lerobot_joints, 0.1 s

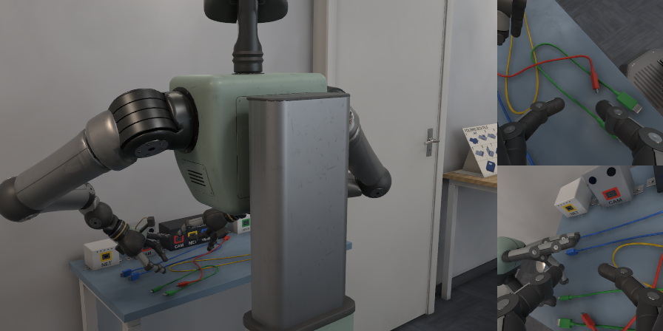R joints 6 52 -48 125 -6 -29 171, 480 -76 912, 65 57 -50, 29 -80 -53, 39, tips 0 -29 145, 23 102 129, 0 27 147, -23 102 129. L joints 54 36 -77 87 -60 14 92, 459 23 855, -23 -68 -70, -80 54 -27, 34, tips 0 26 145, 23 -101 131, 0 -25 147, -23 -102 129. Torso joints 799. Base. Camera -818 643 1423, 79 -58 -20, -59 -80 -1
{"right_j1.pos": 6.0, "right_j2.pos": 52.1, "right_j3.pos": -48.0, "right_j4.pos": 124.7, "right_j5.pos": -5.8, "right_j6.pos": -28.6, "right_j7.pos": 170.6, "right_grip.pos": 31, "right_thumb_x.pos": 0.0, "right_thumb_y.pos": -28.8, "right_thumb_z.pos": 144.8, "right_index_x.pos": 23.0, "right_index_y.pos": 102.4, "right_index_z.pos": 129.4, "right_middle_x.pos": 0.0, "right_middle_y.pos": 27.4, "right_middle_z.pos": 146.6, "right_ring_x.pos": -23.0, "right_ring_y.pos": 102.4, "right_ring_z.pos": 129.4, "left_j1.pos": 54.4, "left_j2.pos": 36.0, "left_j3.pos": -76.5, "left_j4.pos": 86.8, "left_j5.pos": -59.8, "left_j6.pos": 14.3, "left_j7.pos": 91.8, "left_grip.pos": 27, "left_thumb_x.pos": 0.0, "left_thumb_y.pos": 26.5, "left_thumb_z.pos": 145.0, "left_index_x.pos": 23.0, "left_index_y.pos": -100.6, "left_index_z.pos": 131.0, "left_middle_x.pos": 0.0, "left_middle_y.pos": -24.8, "left_middle_z.pos": 146.8, "left_ring_x.pos": -23.0, "left_ring_y.pos": -102.1, "left_ring_z.pos": 129.3, "t1.pos": 798.7, "forward.pos": 0.0, "left.pos": 0.0, "turn_left.pos": 0.0}

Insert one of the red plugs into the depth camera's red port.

{"right_j1.pos": 5.4, "right_j2.pos": 54.0, "right_j3.pos": -47.2, "right_j4.pos": 125.1, "right_j5.pos": -5.9, "right_j6.pos": -27.3, "right_j7.pos": 171.6, "right_grip.pos": 31, "right_thumb_x.pos": 0.0, "right_thumb_y.pos": -28.7, "right_thumb_z.pos": 144.7, "right_index_x.pos": 23.0, "right_index_y.pos": 102.4, "right_index_z.pos": 129.3, "right_middle_x.pos": 0.0, "right_middle_y.pos": 27.6, "right_middle_z.pos": 146.6, "right_ring_x.pos": -23.0, "right_ring_y.pos": 102.4, "right_ring_z.pos": 129.3, "left_j1.pos": 53.2, "left_j2.pos": 33.6, "left_j3.pos": -75.9, "left_j4.pos": 89.8, "left_j5.pos": -62.1, "left_j6.pos": 7.0, "left_j7.pos": 105.8, "left_grip.pos": 26, "left_thumb_x.pos": 0.0, "left_thumb_y.pos": 26.0, "left_thumb_z.pos": 145.0, "left_index_x.pos": 23.0, "left_index_y.pos": -103.2, "left_index_z.pos": 128.8, "left_middle_x.pos": 0.0, "left_middle_y.pos": -24.5, "left_middle_z.pos": 146.8, "left_ring_x.pos": -23.0, "left_ring_y.pos": -102.2, "left_ring_z.pos": 129.2, "t1.pos": 798.7, "forward.pos": 0.0, "left.pos": 0.1, "turn_left.pos": 0.0}
